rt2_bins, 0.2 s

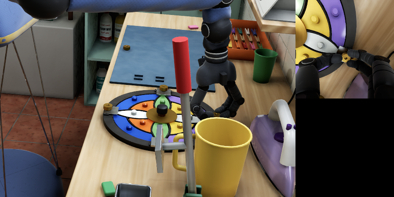R 879 -378 863, 12 2 -99, 85 51 11, 11, tips 0 -18 157, 15 16 160, -15 16 160. Base. Camera 869 -1579 1522, -14 88 -46, 98 19 7

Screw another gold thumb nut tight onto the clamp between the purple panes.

0 128 128 128 137 131 56 255 128 128 128 128 128 128 128 128 128 128 128 128
